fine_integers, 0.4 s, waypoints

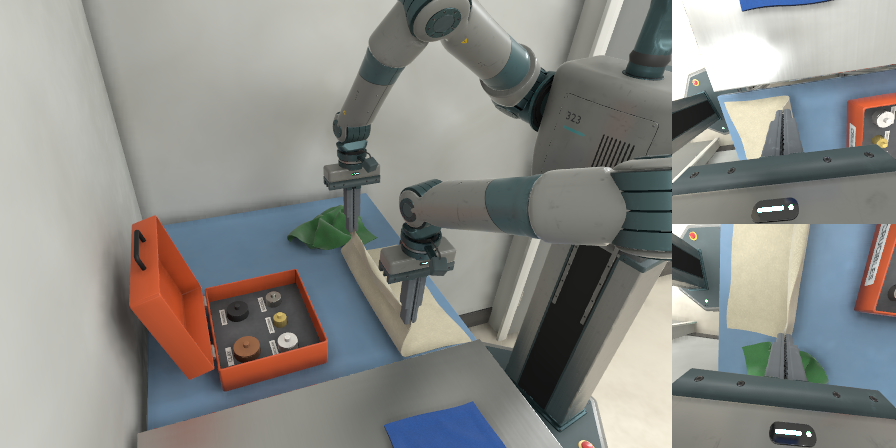R 469 -336 104, 2 10 -99, 98 -20 0, 2. L 534 -19 105, 0 0 -100, 98 -20 0, 2. Base. Camera 976 438 749, -42 -71 -57, -87 50 2
46874,-33599,10364,-23742,-19470,-1219,228,53378,-1914,10497,-24329,-19864,-38,227,0,0,0

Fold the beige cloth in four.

44964,-33096,9622,-23633,-19374,-1504,0,51547,-1451,9821,-24335,-19858,-30,0,-17,6,1
